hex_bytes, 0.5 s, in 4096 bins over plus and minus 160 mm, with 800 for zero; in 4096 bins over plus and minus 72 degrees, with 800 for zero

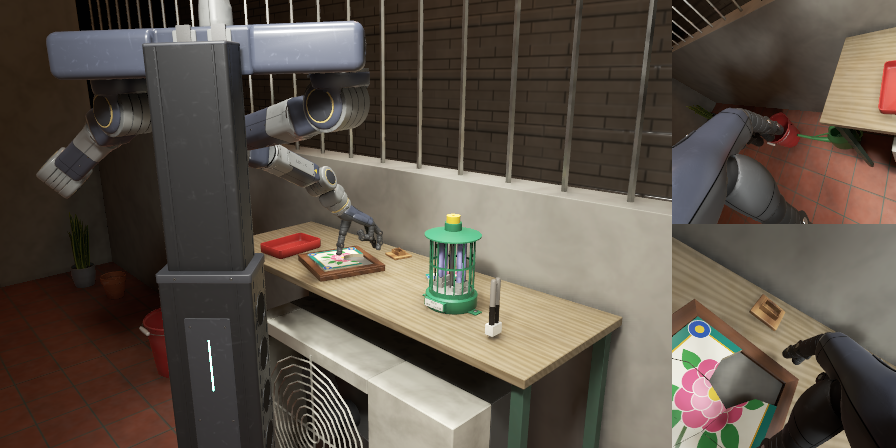R 49 501 1523, 0 100 -1, 91 0 42, 96, tips 15 -12 123, 24 105 125, 6 106 126, -10 41 66, -22 39 59. L -445 238 1569, 0 100 0, -8 0 -100, 96, tips 15 12 123, 21 -106 124, 4 -106 125, -13 -107 122, -28 -104 102. Base. Camera 568, -1 27 96, 100 3 0

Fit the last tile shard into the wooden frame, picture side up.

3CACC780F7FB7FE8F2000800800800800800800800800800800800800800800800800800800800800800000800800800800800800800800800800800800800800800800800800
